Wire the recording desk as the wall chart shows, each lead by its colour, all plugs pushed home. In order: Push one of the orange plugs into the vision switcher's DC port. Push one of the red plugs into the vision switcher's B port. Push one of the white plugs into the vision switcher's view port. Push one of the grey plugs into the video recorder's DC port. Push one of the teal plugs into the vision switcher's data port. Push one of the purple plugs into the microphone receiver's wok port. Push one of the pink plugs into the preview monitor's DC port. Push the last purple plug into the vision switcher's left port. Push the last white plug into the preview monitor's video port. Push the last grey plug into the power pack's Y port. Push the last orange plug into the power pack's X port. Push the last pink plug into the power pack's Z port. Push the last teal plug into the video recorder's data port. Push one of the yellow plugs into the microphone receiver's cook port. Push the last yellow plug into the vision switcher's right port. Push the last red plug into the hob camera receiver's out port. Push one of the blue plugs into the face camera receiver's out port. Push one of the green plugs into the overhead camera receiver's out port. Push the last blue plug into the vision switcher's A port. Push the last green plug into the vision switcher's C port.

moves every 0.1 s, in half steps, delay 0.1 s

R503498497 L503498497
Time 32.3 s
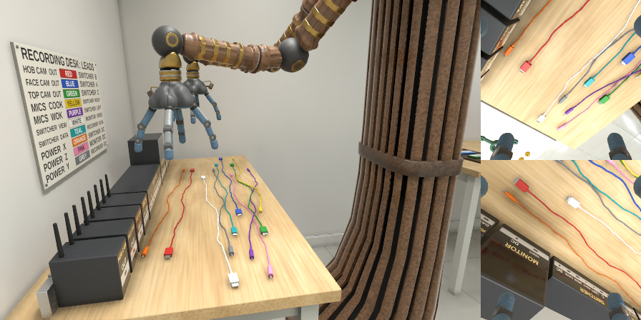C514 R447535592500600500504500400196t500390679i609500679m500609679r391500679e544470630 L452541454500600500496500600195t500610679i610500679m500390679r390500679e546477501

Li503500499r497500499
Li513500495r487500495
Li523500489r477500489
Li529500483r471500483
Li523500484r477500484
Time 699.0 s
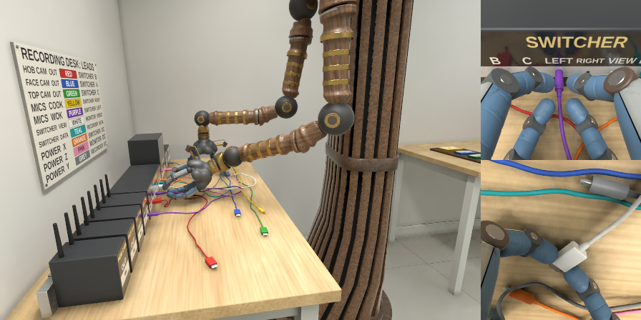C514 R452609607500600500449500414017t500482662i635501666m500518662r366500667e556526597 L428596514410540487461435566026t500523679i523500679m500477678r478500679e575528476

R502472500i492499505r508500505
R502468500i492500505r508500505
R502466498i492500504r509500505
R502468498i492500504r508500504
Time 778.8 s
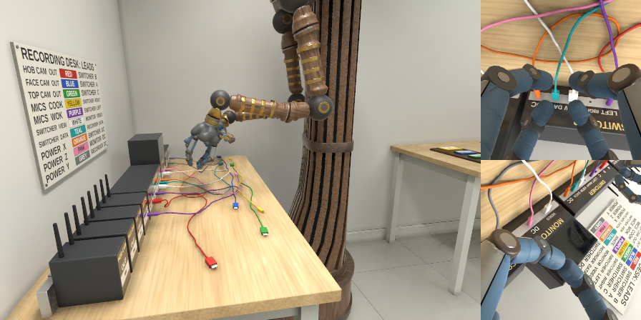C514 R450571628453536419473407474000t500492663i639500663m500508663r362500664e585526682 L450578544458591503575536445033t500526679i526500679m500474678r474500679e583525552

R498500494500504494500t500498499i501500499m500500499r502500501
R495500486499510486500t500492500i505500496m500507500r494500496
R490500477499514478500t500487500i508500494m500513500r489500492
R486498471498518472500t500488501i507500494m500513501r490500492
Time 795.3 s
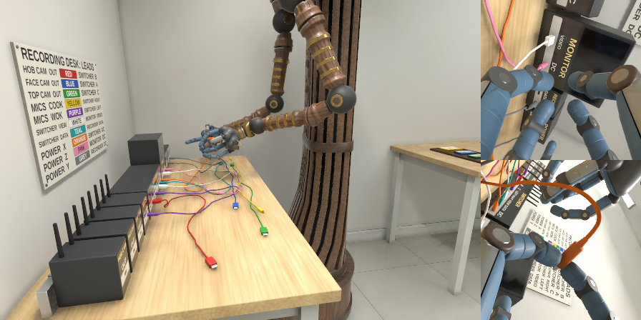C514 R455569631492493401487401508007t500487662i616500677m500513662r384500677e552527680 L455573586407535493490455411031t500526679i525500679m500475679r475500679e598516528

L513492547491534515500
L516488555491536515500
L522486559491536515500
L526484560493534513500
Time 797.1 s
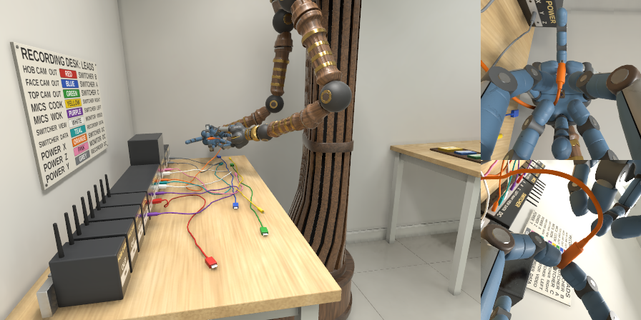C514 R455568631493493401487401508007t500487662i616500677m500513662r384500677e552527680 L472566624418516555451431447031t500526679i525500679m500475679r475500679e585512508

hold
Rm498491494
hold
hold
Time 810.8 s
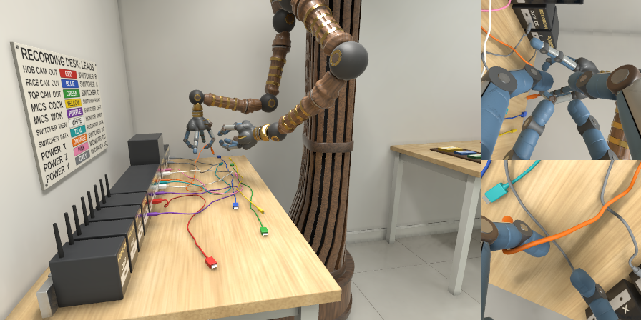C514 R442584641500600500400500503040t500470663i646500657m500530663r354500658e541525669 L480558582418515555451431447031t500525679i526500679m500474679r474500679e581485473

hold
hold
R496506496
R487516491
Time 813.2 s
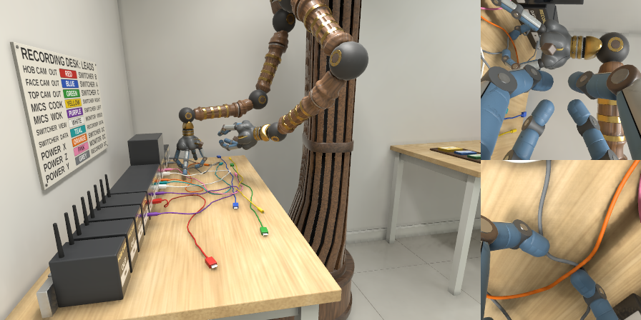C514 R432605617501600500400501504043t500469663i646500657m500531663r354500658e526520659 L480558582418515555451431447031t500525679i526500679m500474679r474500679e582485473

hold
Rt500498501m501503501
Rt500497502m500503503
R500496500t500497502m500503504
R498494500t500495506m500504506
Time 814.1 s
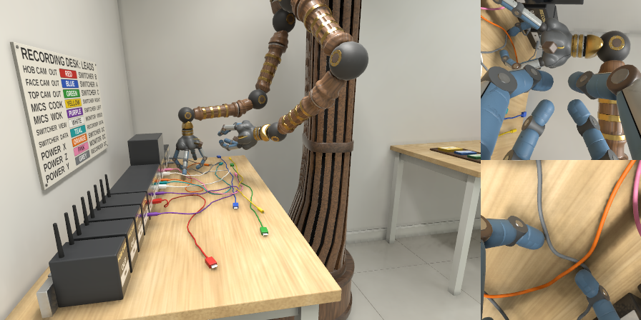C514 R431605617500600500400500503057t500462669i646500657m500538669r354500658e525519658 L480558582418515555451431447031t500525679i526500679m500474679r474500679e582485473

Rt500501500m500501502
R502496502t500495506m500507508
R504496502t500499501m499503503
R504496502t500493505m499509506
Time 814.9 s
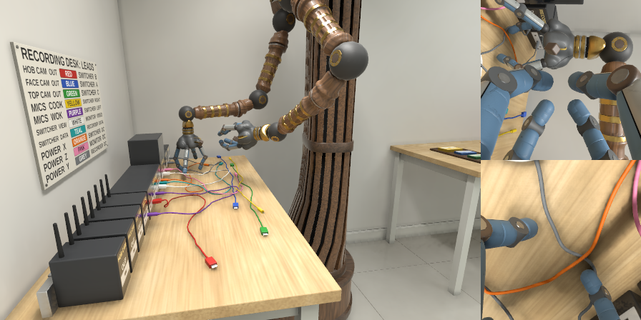C514 R432603617500600500400500504082t500451679i646500657m500552681r354500658e527520659 L480558582418515555451431447031t500525679i526500679m500474679r474500679e581485473

R520494501m500499498
R514496501m500496498
Rm501496498
Rm501497499
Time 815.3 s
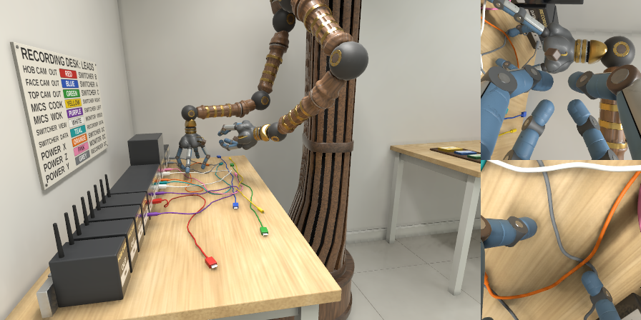C514 R435602617500600500400500503082t500450679i646500657m499552680r354500658e530521660 L480558582418515556451431447031t500525679i526500679m500474679r474500679e581485473

hold
Rm501498499
R502490502t500506498m500494498
R502474502t500511491m500489490
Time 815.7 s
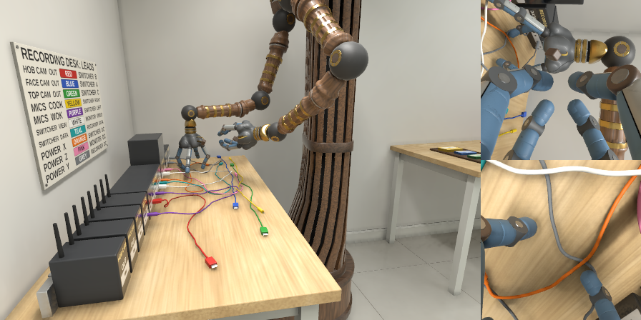C514 R435602617500600500400500504079t500450679i646500657m500549678r354500658e529521660 L480558582418515555451431447031t500525679i526500679m500474679r474500679e581485473

R502462502500502500500t500511490m500490491
R504454504500504500500t500509489m500489487
R507464508500514500500t500512492m500488492
R511482511500528500500m500489495
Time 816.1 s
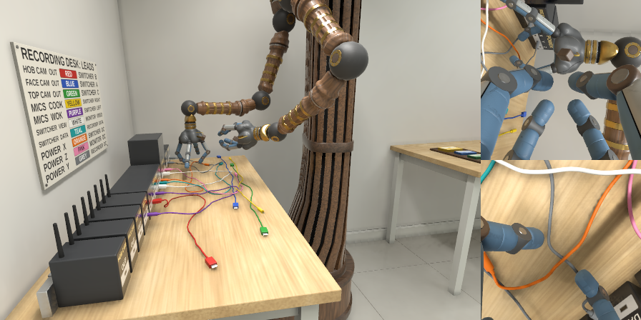C514 R435595617500600500400500505055t500463668i646500657m500537668r354500658e530521660 L480558582418515555451431447031t500525679i526500679m500474679r474500679e581485473

R515498515500536500500m500490499
R515502515500538500500
R513504515500536498500t500502500m500495500
R513504515500536500500t500503500
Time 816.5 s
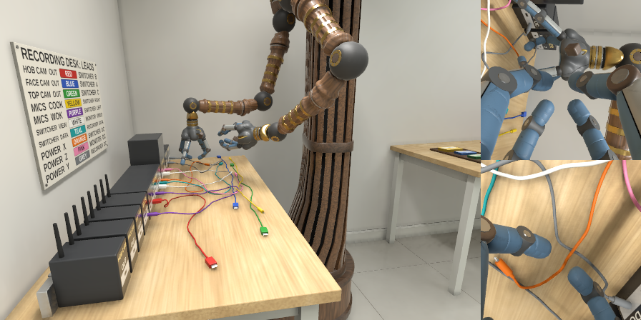C514 R438593620500600500406500533032t500473663i646500657m500524663r354500658e534523662 L480558582418515555451431447031t500525679i526500679m500474679r474500679e581485473

R515502515500536500500t500504500
R515502515500536500500t500502499m500499499
R513502515500538500500t500503498i498500502m500495497r502500502
R513502517500538500500t500502500i500499500m500499500r500501500
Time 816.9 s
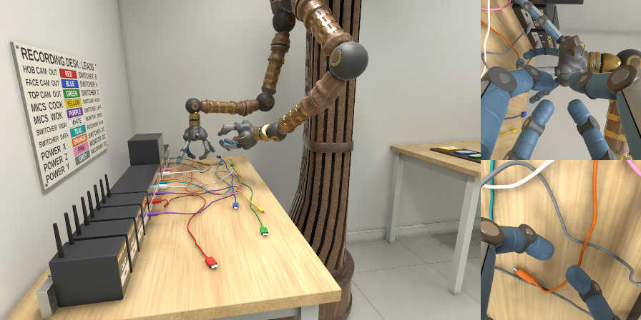C514 R441594623500600500418500558026t500476663i646500657m500522663r354500658e537524663 L480558582418515555451431447031t500525679i526500679m500474679r474500679e581485473

R515502517500536500500t500501500i499500501m500498499r501500501
R515504517500536500500t500501501i501500499m500502501r499500499
R515502515500536500500
R515502515500536500500
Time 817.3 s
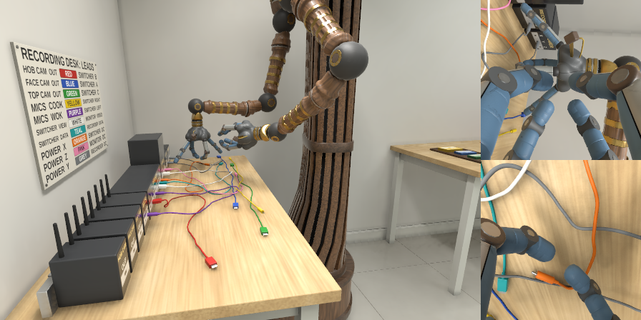C514 R443595626500600500436500576023t500478662i645500658m500520662r355500658e540524665 L480558582418515555451431447031t500525679i526500679m500474679r474500679e581485473

R515502515500536500500
R515500515500536500500
R515500515500536500500
R515502517500536500500
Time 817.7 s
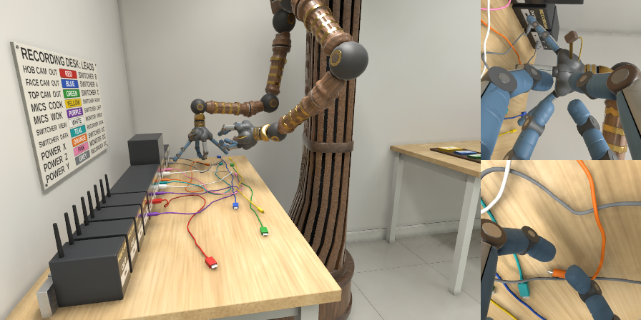C514 R446595629500600500459500591023t500479663i646500657m500521662r354500658e543525667 L480558582418515555451431447031t500525679i526500679m500474679r474500679e581485473

R515502517500536500500
R513500517500538500500
R513500517500538500500
R515502517500536500500
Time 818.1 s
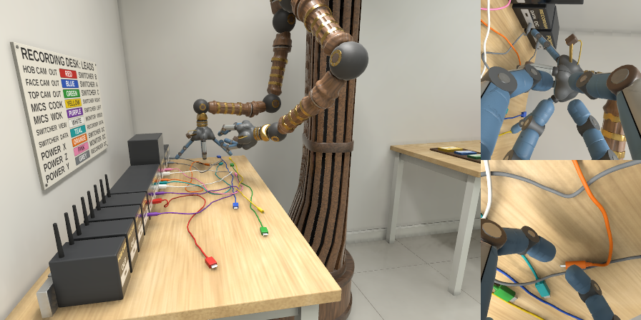C514 R449596632500600500487500599023t500479663i646500657m500521662r354500657e546526669 L480558582418515555451431447031t500525679i526500679m500474679r474500679e581485473

R515500517500536500500
R515500517500536500500
R515500517500536500500
R515500517500536500500
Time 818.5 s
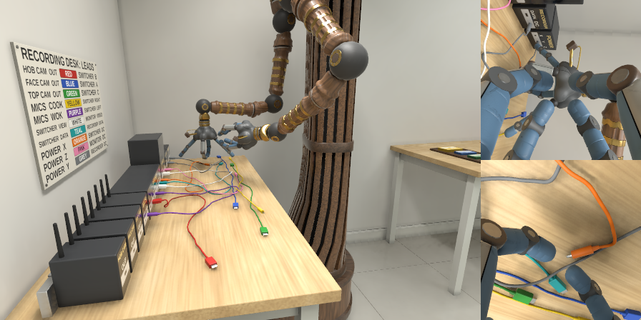C514 R451596635500600500515500599023t500479663i646500657m500521662r354500657e549527671 L480558582418515555451431447031t500525679i526500679m500474679r474500679e581485473

R515498517500536500500
R515500517500536500500
R513500515500532500500
R509500509500524500500
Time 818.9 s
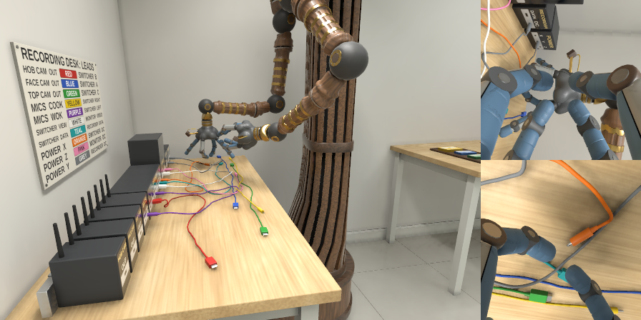C514 R454596639500600500542500591023t500479663i646500657m500521662r354500657e553527673 L480558582418515555451431447031t500525679i526500679m500474679r474500679e581485473

R506498506500512500500
R504498504500504500500
hold
R502500502
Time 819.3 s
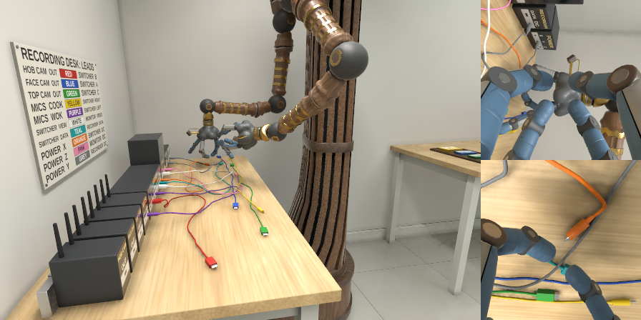C514 R456596640500600500553500585023t500479663i646500657m500521662r354500657e554527674 L480558582418515555451431447031t500525679i526500679m500474679r474500679e581485473

hold
hold
R498512506
R497526510m500499500
R495534510
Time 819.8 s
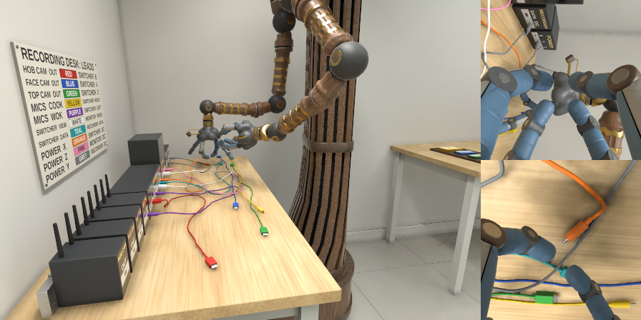C514 R455598641500600500553500585023t500479663i646500657m500521662r354500657e554527674 L480558582418515555451431447031t500525679i526500679m500474679r474500679e581485473

R495536510
R496532506
R500524504
R502516502
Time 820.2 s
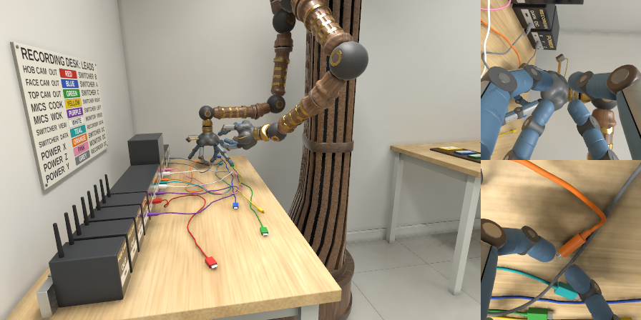C514 R454606642501600500553500585022t500479663i646500657m500521662r354500657e553527674 L480558582418515555451431447031t500525679i526500679m500474679r474500679e581485473

R502512502
R502512502
R502510502
R502506502
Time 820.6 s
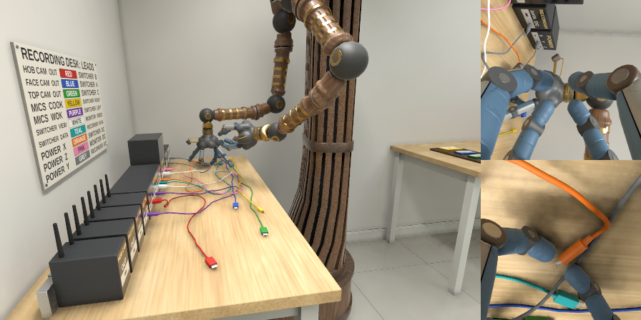C514 R454609642500600500553500585022t500479663i646500657m500520662r354500657e553527674 L480558582418515555451431447031t500525679i526500679m500474679r474500679e581485473

Rt500498500m500503501
Rm500504501
R504500504t500497500m501506502
R507500508t500497500m501508502
R507500510m500508503
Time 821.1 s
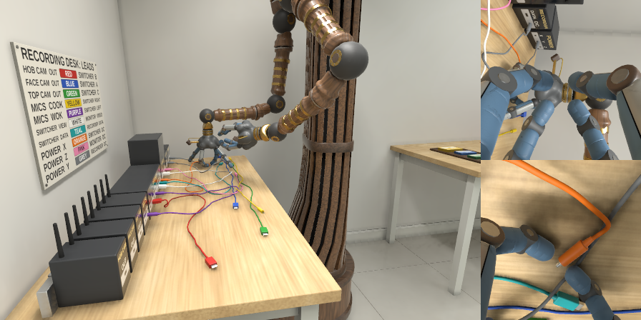C514 R454609642500600500552500585026t500477663i646500657m500522661r354500657e553527674 L480558582418515555451431447031t500525679i526500679m500474679r474500679e581485473

R505500508t500496500m500511503
R507500508
R507502508t500495500m500512502
R507502508m499510502
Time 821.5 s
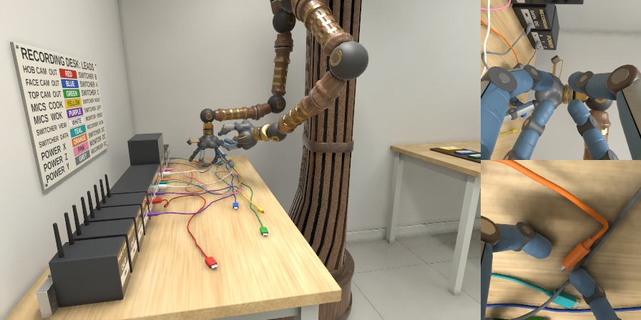C514 R455609644500600500552500585037t500472663i646500657m501529662r354500657e554527674 L480558582418515555451431447031t500525679i526500679m500474679r474500679e581485473

hold
R504500504t500504500m498502502
R504494502t500506500m498492501
R504486502m498488501
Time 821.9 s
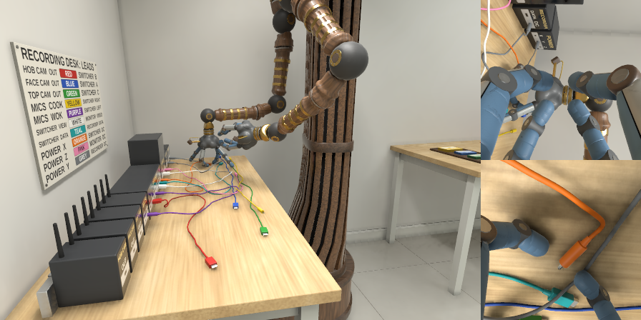C514 R455609645500600500552500585043t500471663i646500657m501534662r354500657e554528675 L480558582418515555451431447031t500525679i526500679m500474679r474500679e581485473

R504474502500500500500t500505500m499489500
R502464500t500504500m500494500
R504460494t500502499i499500501m500498498r501500501
R507458487t500504498i495500504m500495497r504500504
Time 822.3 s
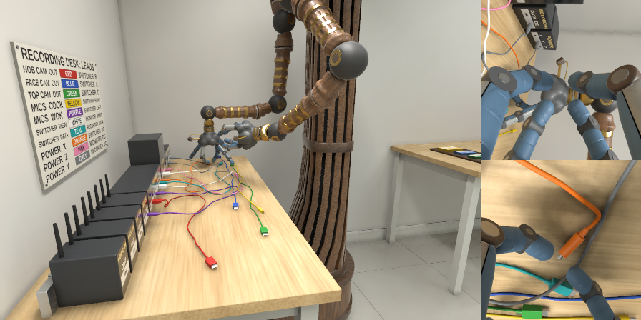C514 R456604644500600500552500585026t500477663i646500657m500523663r354500657e555528675 L480558582418515556451431447031t500525679i526500679m500474679r474500679e581485473

R509464485t500501500i500501500m500499500r499500500
R507476487t500500501i501500499r499500499
R504488494
Rm500501501
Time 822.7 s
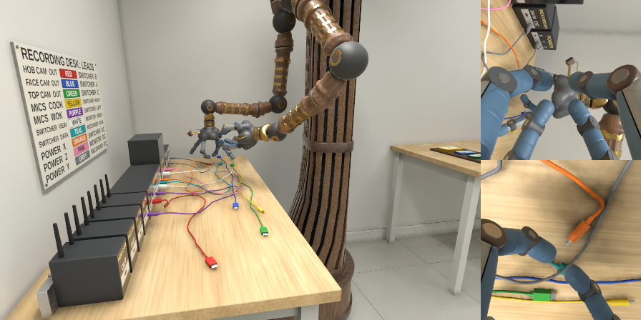C514 R457597641500600500552500585023t500479663i645500658m500521662r355500659e555528675 L480558582418515555451431447031t500525679i526500679m500474679r474500679e581485473

Rr497500497
Rr497500497
R502500502500498500500r498500498
R499512508500494500500t500502499i498500502m500497498r499500499
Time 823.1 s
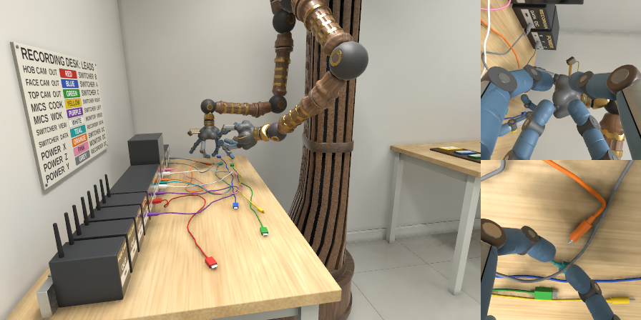C514 R457597641500600500552500585023t500479663i646500658m500521663r356500660e555528675 L480558582418515555451431447031t500525679i526500679m500474679r474500679e581485473

R493526515500488500500t500502500i501500500m500499500r497500497
R489540521498484500500t500502499i499500501m500497498r498500498
R490544523498484500500t500503498i495500504m500495497r501500501
R495540514t500500501i500500499m500500501r495500496
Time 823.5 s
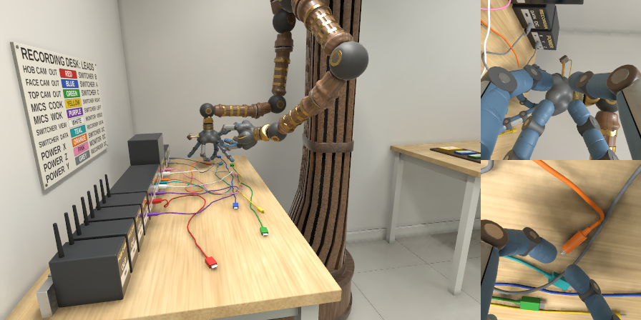C514 R455603644501600500544500590019t500481662i644500659m500519662r358500661e554528675 L480558582418515555451431447031t500525679i526500679m500474679r474500679e581485473

R500530506t500499501i505500496r495500496
R502522502500500502500i505500496
R502516502i505500496
R502508502i504500496
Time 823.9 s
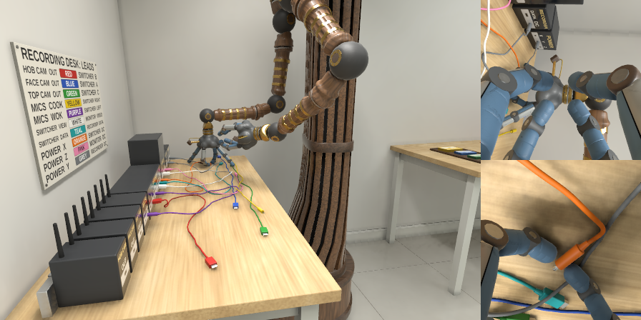C514 R454610645501600500542500591019t500480663i643500660m500519662r354500658e553527674 L480558582418515555451431447031t500525679i526500679m500474679r474500679e581485473

Ri503500497
Rt500504500i502500498m500496501
hold
R502504500t500504501m500501501
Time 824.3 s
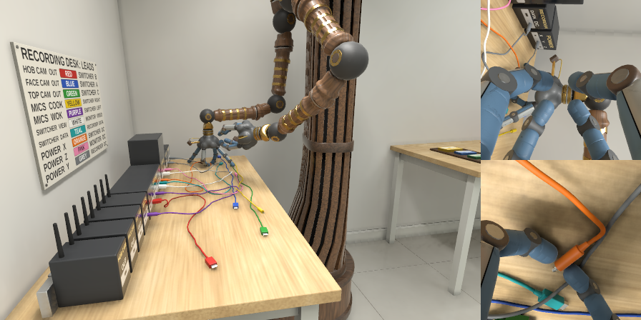C514 R454610646501600500542500591014t500483662i643500660m500517662r354500657e553527674 L480558582418515555451431447031t500525679i526500679m500474679r474500679e581485473

Rt500504501
Rt500504501
Rt500504501
Rt500504501
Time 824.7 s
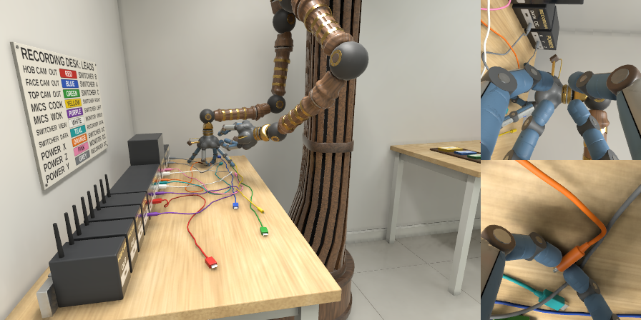C514 R454610645500600500542500591011t500488662i643500660m500519662r354500657e553527674 L480558582418515555451431447031t500525679i526500679m500474679r474500679e581485473

Rt500500499m500499500r501500501
Rt500501498i501500499m500495498r504500504
Rt500502498i496500504m500493497r507500506
Rt500503498i492500506r507500506
